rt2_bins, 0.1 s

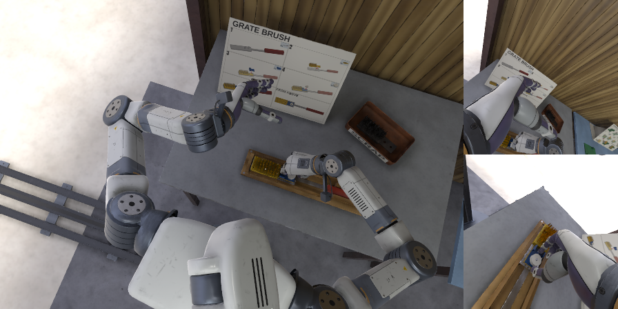R 432 -85 58, 1 -1 -100, -24 97 -1, 21, tips 15 22 125, 15 72 125, 6 43 74, -10 40 65, -22 39 59. L 478 61 451, 44 -83 -35, -80 -54 27, 96, tips 15 12 123, 21 -106 124, 4 -106 125, -13 -107 122, -28 -104 102. Base. Camera 104 0 1300, 23 10 -97, 44 -90 1

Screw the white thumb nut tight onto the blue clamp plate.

0 128 128 128 128 128 169 199 128 128 128 128 128 128 128 128 128 128 128 128 128 128 128 128 128 128 128 128 128 0 128 128 128 128 128 128 128 128 128 128 128 128 128 128 128 128 128 128
